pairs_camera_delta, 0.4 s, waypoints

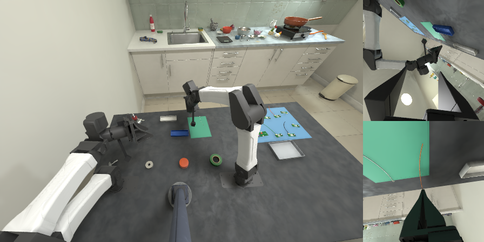R 59 -59 818, -11 9 99, -98 14 -12, 1. L -157 54 570, 85 -27 45, -52 -32 79, 75. Camera 1440, 0 -63 -77

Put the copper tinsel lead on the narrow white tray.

R: position x=-36 y=-38 z=-56 rotation rx=+0.5 ry=-15.7 rz=-18.2 grip=-1 | L: position x=+0 y=+0 z=+0
